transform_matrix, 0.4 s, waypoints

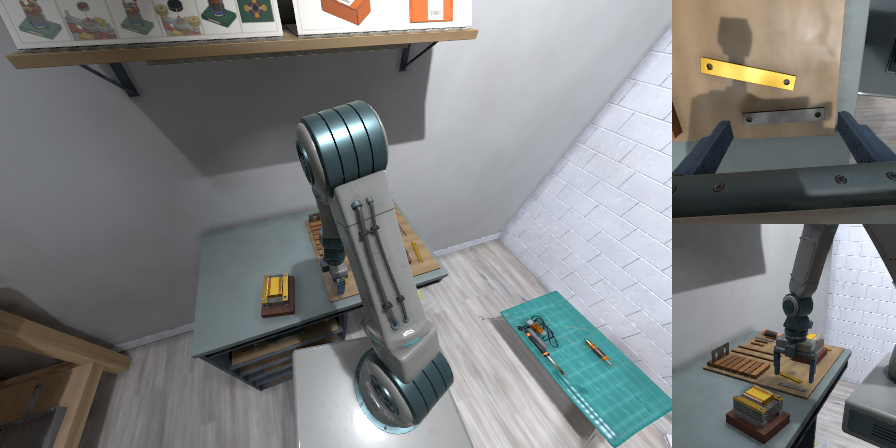R 391 74 54, 0 0 -100, -98 -18 0, 104. Base. Camera 3 137 748, 67 -11 -73, -17 -99 0
matrix: 0.181 -0.984 0.004 0.391 -0.984 -0.181 -0.002 0.074 0.003 -0.003 -1.000 0.054; gripper: 0.104
base: 0.000 0.000 0.000

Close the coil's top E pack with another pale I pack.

matrix: 0.175 -0.985 0.006 0.391 -0.985 -0.175 0.000 0.076 0.001 -0.005 -1.000 0.022
